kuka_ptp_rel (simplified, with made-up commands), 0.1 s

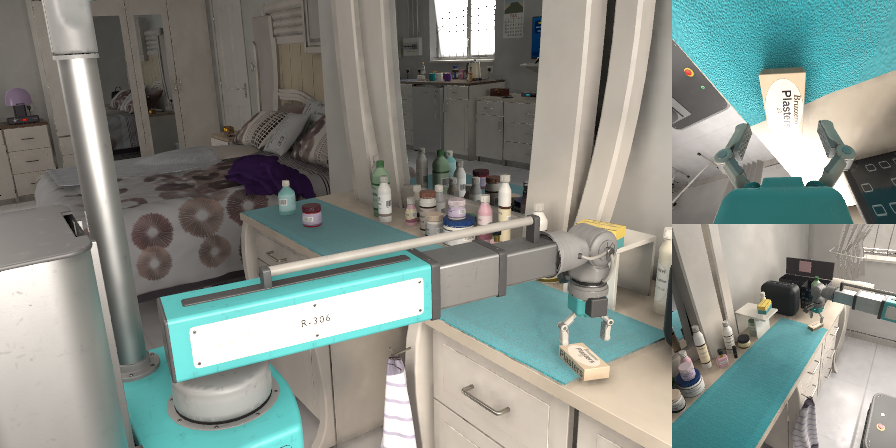R joints 9 109 91 0 -90 -76, 723 -102 59, 0 0 -100, 92 -38 0, 70. Torso joints 524. Camera -170 -754 625, 47 83 -29, 86 -51 -6

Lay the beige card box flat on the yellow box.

SET_torso({t1 -10.0})
